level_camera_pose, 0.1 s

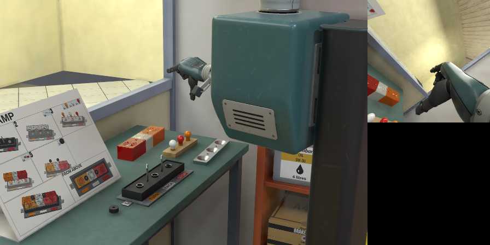R -9 379 1597, -30 66 69, -65 -67 36, 72, tips 15 -12 123, 16 105 124, 6 44 74, -10 40 66, -22 39 60. Base. Camera 636, 0 30 95, 100 0 0
R498595649470566569435433536072t500500500i500500500m500500500r500500500l500500500 B500500500

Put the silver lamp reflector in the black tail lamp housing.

R492605648475570567421445527072m500500501r500499500l501500500
